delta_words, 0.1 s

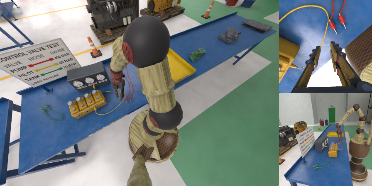R -169 706 373, -7 97 -24, 95 -1 -32, 30. Base. Camera 823, 0 87 50, 100 0 0

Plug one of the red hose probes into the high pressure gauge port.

R right 15 down 1 away 9 ccw 10 B500500500
